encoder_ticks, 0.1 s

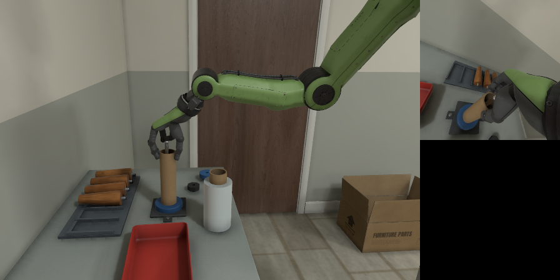R joints 26 14 72 -63 21, 625 -304 969, 0 0 -100, 92 -39 0, 38, tips 15 19 124, 24 71 125, 6 72 126, -10 40 61. Torso joints 896. Camera 599 451 1251, -12 -95 -30, -99 12 1
2340,2203,2863,1332,2286,38,15,19,124,24,71,125,6,72,126,-10,40,61,896

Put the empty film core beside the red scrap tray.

2345,2208,2919,1270,2291,23,15,29,123,24,67,124,6,67,124,-10,40,59,896
